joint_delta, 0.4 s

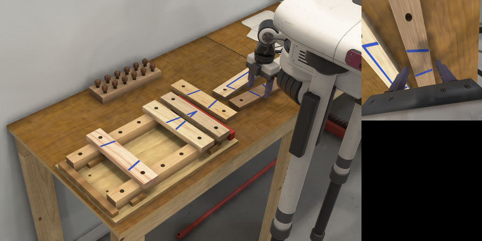R joints 106 85 -92 141 -95 93 -50, 488 -179 30, 0 -1 -100, -100 9 0, 68. Torso joints 612. Base. Camera -292 1008 994, 54 -56 -63, -69 -72 4

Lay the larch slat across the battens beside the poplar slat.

R501493475498475489498500 B500500500
